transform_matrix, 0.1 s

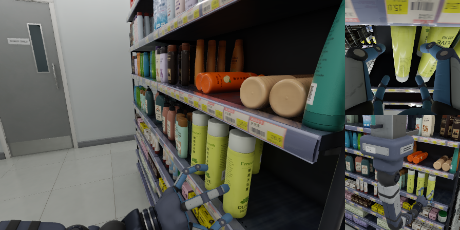R 573 -2 945, 98 -1 19, -13 72 68, 104, tips 0 -60 146, 60 0 146, 0 60 147, -60 0 146. Base. Camera 346 -312 1252, 34 90 -28, 94 -35 -1
matrix: 0.140 -0.128 0.982 0.573 0.693 0.721 -0.005 -0.002 -0.707 0.681 0.189 0.945; gripper: 0.104; thumb: 0.000 -0.060 0.146; index: 0.060 0.000 0.146; middle: 0.000 0.060 0.147; ring: -0.060 0.000 0.146
base: 0.000 0.000 0.000

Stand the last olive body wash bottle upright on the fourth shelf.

matrix: 0.147 -0.134 0.980 0.539 0.694 0.720 -0.005 -0.002 -0.705 0.681 0.199 0.950; index: 0.061 0.001 0.147; ring: -0.060 0.000 0.147
